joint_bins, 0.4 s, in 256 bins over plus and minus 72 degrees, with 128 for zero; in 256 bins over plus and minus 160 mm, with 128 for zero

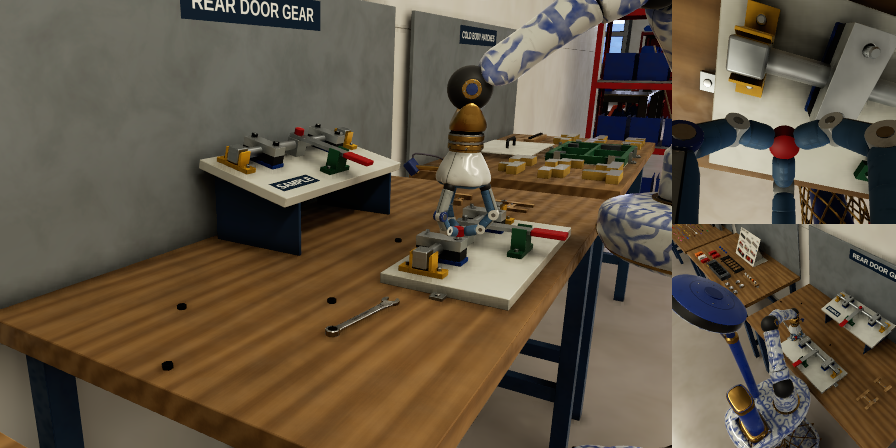R joints -70 44 -35 93 30 52 130, 414 366 88, 1 1 -100, -26 -96 -1, 16, tips 0 -17 132, 15 8 131, -13 7 132. Torso joints 578. Base. Camera 87 1317 376, 50 -82 -26, -85 -52 0

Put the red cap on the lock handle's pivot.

135 115 122 151 128 119 122 4 128 128 128 128 128 128 128 128 128 128 128 128 128
